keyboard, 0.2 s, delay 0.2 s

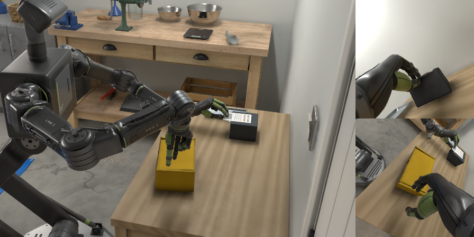R -5 713 1085, -13 96 -24, 15 26 95, 52, tips 15 13 124, 24 80 125, 6 80 125, -10 40 66, -21 39 60. L 219 794 1543, 90 40 -17, -39 92 7, 0, tips 15 -41 124, 23 -55 125, 7 -55 125, -10 -41 61, -21 -40 55. Base. Camera 871, 1 47 88, 100 -3 0

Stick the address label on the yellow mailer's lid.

L> r18
